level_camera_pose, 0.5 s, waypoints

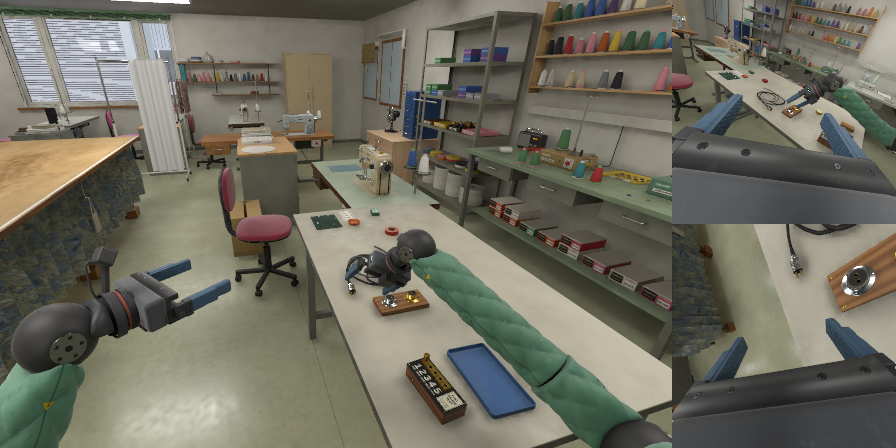R 87 526 764, -46 77 45, 88 47 10, 110. L -236 329 499, 60 7 80, 80 -3 -60, 110. Camera 672, 0 42 91, 100 0 0
R522632441454577545588547510110 L441582375560507580580497440110

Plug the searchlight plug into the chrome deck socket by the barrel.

R535647458493587549596519480110
